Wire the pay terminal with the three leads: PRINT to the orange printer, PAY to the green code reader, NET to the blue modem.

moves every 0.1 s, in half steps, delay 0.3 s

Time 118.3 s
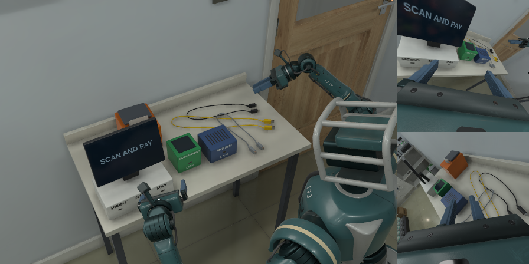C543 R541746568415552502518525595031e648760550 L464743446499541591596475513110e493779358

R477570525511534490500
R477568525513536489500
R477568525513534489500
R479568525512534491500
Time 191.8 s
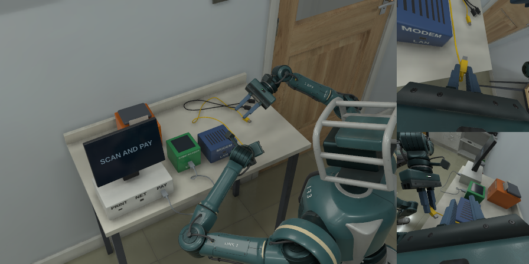C543 R525746534426543448433457560030e633756553 L538778516521564574589457513016e487767416

R481528513482520481500 L462512490498476529500
R481528513482520479500 L462512489497476527500
R481528513482520479500 L464512490497478527500
R481528511482520479500 L464512490497478527500
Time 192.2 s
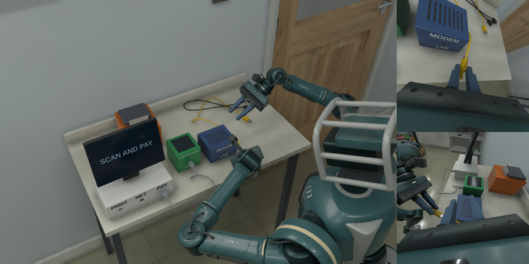C543 R521752537425547453438475574030e630756554 L530781514494567574593476529015e487764417

R482532509485516482500 L467512493498480524500
R481538505489512487500 L474514499499484520500
R478544498493508492500 L482518504499488513500
R478548491 L491522510
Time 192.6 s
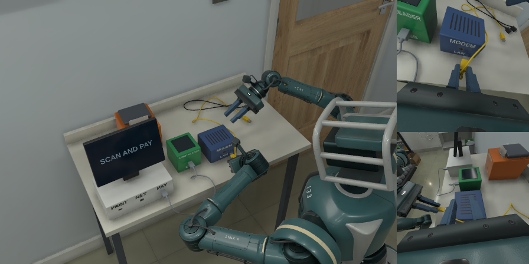C543 R517758540427552457446495584030e627756554 L522783512470564570590494544015e488762420

R482542492499502498500 L498520511
R487530494 L500514511
R492516496 L500508506
R497508497
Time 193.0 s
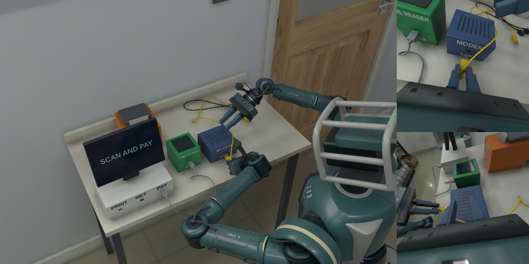C543 R512768538427554457450500586030e624759553 L520787513462563568587500548015e489764422

hold
hold
hold
hold
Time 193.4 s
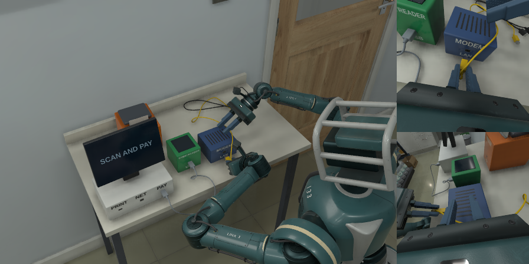C543 R511770538427554458450500586030e623760553 L520788514463563568588500548015e489764422

L500498500501498502500
L501496502504496505500
L503494503507494508500
L503492503508494510500
L503492503506496511500e505490513
L501492504505496507500e500482511
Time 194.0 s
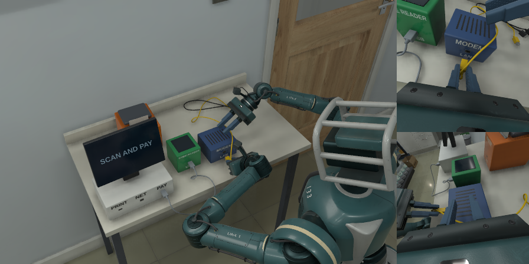C543 R511770538427554458450500586030e624760553 L520788515459559569586501551015e490765423

L501496502503498503500e498482507
Le496484501
hold
hold
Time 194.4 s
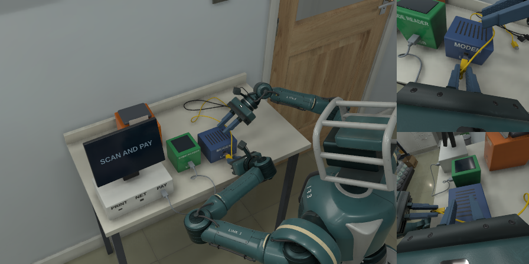C543 R511770538427554458450500586030e624760553 L520786515454554570585504553015e490762426

hold
R500508500 L500500500498498501500
R497516499 L499500503
R497524497 L498498505498498501500
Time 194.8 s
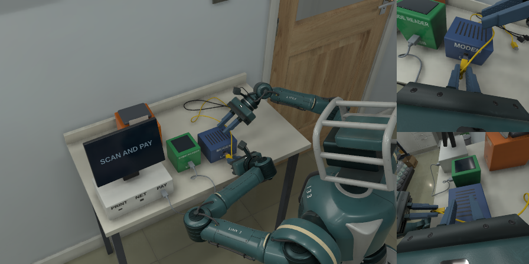C543 R511770538427554458450500586030e624760553 L520786515454554570585504553015e490761426

R496526495 L496498508498498501500
R497522497 L495500510
R498516501 L495500510
R500510500 L495500508
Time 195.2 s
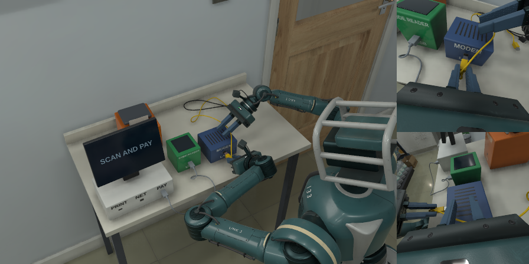C543 R511775537427554458450500586030e624761552 L520786516452555568584505554015e491760427

R500508500 L496500508
R500510500
hold
hold
